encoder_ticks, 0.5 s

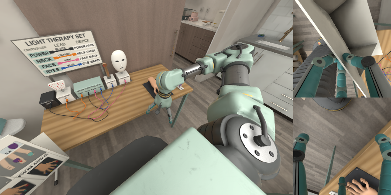R joints 105 70 -121 140 106 -89 97, 310 -311 983, 0 0 -100, 100 0 0, 142, tips 0 -83 147, 71 41 146, -71 41 147. L joints 108 81 -83 120 -130 139 8, 343 422 1168, 4 1 -100, 94 34 4, 0, tips 0 9 145, 5 -4 145, -5 -4 145. Torso joints 449. Base. Head -35 48. Camera 87 -49 1483, 55 -38 -75, -57 -82 0
3239,2841,670,3643,3252,1030,3150,142,0,-83,147,71,41,146,-71,41,147,3274,2973,1102,3416,572,3625,2139,0,0,9,145,5,-4,145,-5,-4,145,449,0,0,2048,1649,2594

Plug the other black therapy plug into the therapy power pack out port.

3237,2834,671,3636,3255,1031,3149,142,0,-82,147,71,41,146,-71,41,147,3272,2969,1101,3409,571,3622,2137,29,0,-15,130,-23,14,120,23,14,120,450,-43,-18,1977,1649,2594
